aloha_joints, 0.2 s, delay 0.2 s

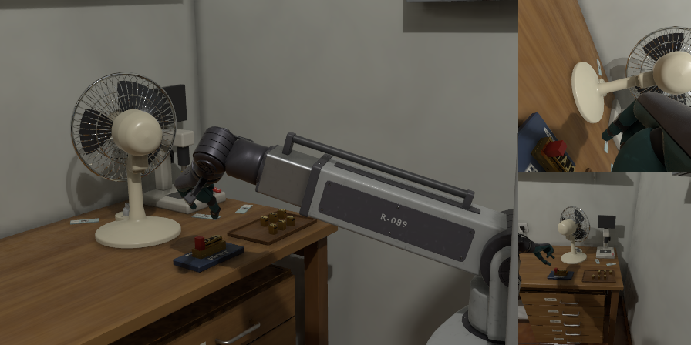R joints -21 106 69 -43 -72 14, 676 93 131, 11 -53 -84, 99 -2 15, 28, tips 15 15 122, 15 80 123, 6 36 86, -9 31 78, -18 32 70. Torso joints 397. Camera -311 1101 557, 62 -75 -24, -78 -63 -3
[-0.364, 1.855, 0.069, -0.751, -1.263, 0.246, 0.30, 0.015, 0.015, 0.122, 0.015, 0.080, 0.123, 0.006, 0.036, 0.086, -0.009, 0.031, 0.078, -0.018, 0.032, 0.070, 0.397]

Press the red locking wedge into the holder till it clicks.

[-0.401, 1.913, 0.041, -0.816, -1.247, 0.312, 0.30, 0.015, 0.016, 0.122, 0.015, 0.080, 0.123, 0.006, 0.036, 0.086, -0.009, 0.031, 0.078, -0.018, 0.032, 0.070, 0.397]
